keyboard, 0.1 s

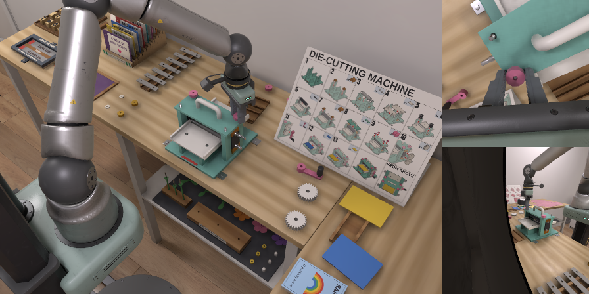R 9 836 874, 0 100 0, -47 0 88, 27. Camera 981, -4 74 67, 100 5 0

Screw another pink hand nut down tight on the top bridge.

> z9
